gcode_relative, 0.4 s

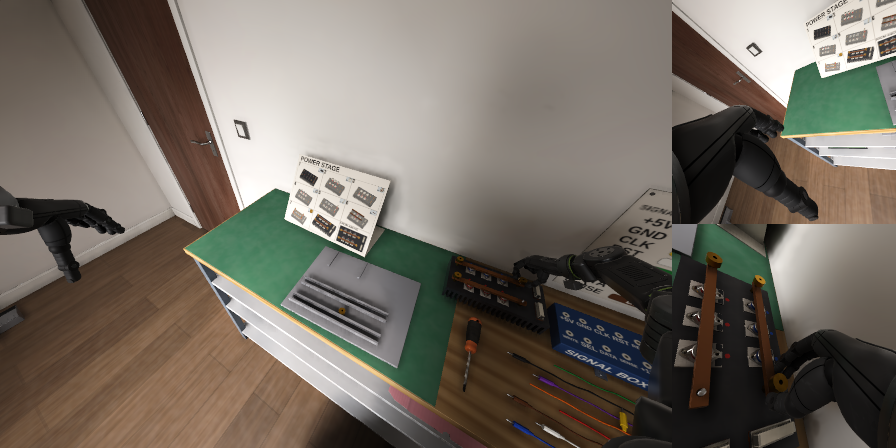R 471 -640 83, 0 1 -100, 97 26 0, 25, tips 12 21 104, 20 58 105, 6 58 106, -9 34 55, -18 33 50. L 424 331 405, 0 0 -100, -100 0 0, 81, tips 13 10 103, 18 -89 104, 3 -90 105, -11 -90 102, -24 -88 86. Base. Camera 136 -12 664, 75 -10 -65, -13 -99 0

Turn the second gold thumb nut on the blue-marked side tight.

T1 G91 G1 X0.0 Y0.0 Z0.0 A0.0 B0.0 C0.0 S10.5
T1 M100 (thumb) 0.8 3.9 0.0
T1 M100 (index) 0.1 -9.5 -0.4
T1 M100 (middle) 0.0 -9.9 -0.3
T2 G91 G1 X0.4 Y-0.1 Z-0.1
